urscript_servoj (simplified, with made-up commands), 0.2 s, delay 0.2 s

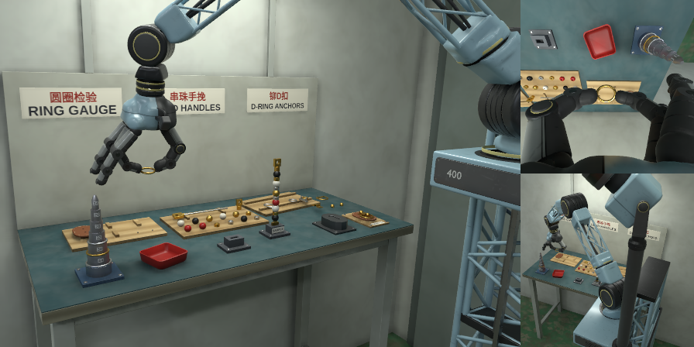R joints 25 43 -9 84 -2 48 -32, 723 -441 1032, 2 -17 -98, 100 3 1, 27, tips 0 -28 158, 30 106 171, 0 23 160, -30 106 170. Torso joints 563. Base. Camera 974 553 1257, -47 -86 -22, -88 48 3
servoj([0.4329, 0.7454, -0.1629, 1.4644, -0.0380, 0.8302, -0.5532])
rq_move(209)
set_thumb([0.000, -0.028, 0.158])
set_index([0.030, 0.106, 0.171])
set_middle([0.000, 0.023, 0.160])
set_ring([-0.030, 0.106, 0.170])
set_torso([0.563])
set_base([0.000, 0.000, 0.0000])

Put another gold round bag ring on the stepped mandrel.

servoj([0.3574, 0.8551, -0.1384, 1.2614, -0.0768, 0.9117, -0.5638])
rq_move(234)
set_thumb([0.000, -0.026, 0.157])
set_index([0.030, 0.106, 0.170])
set_middle([0.000, 0.019, 0.159])
set_ring([-0.030, 0.107, 0.170])
set_base([0.000, 0.000, 0.0001])
